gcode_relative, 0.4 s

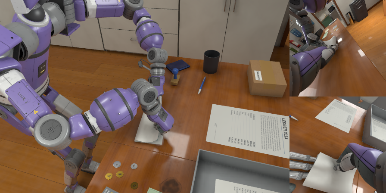R 557 -52 774, -38 21 -90, 92 -4 -40, 0, tips 15 40 125, 16 53 126, 6 43 69, -10 41 61. L 500 96 736, 7 -7 -99, -18 98 -8, 27, tips 55 -104 74, 27 -143 97, 4 -149 107, -18 -145 97. Camera 751 -635 1465, -29 70 -65, 95 32 -7

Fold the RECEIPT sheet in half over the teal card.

T2 G91 G1 X-2.4 Y15.1 Z9.0 A0.0 B0.0 C0.0 S26.1
T2 M100 (middle) -0.6 -6.2 -5.2
